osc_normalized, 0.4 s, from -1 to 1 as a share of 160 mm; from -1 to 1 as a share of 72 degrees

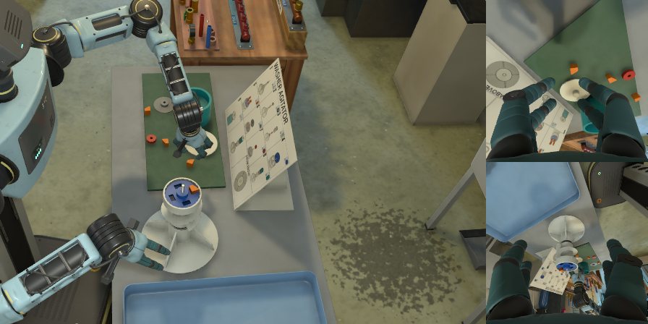R 409 -235 341, 11 41 -91, -97 26 0, 112, tips 19 -66 131, 19 66 131, -19 66 131, -19 -66 131. L 469 242 136, 8 25 -96, -94 34 0, 33, tips 19 25 131, 19 -25 131, -19 -24 131, -19 25 131. Base. Camera 589 -855 1516, 2 62 -79, 99 12 12

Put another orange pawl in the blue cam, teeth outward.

[0.000, 0.000, 0.000, 0.000, 0.000, 0.000, -1.00, 0.000, 0.000, 0.000, 0.000, 0.000, 0.000, 0.000, 0.000, 0.000, 0.000, 0.000, 0.000, -0.031, 0.156, -0.275, 0.043, -0.007, 0.098, 0.41, 0.000, 0.000, 0.000, 0.000, 0.000, 0.000, 0.000, 0.000, 0.000, 0.000, 0.000, 0.000, 0.000, 0.000, 0.000]
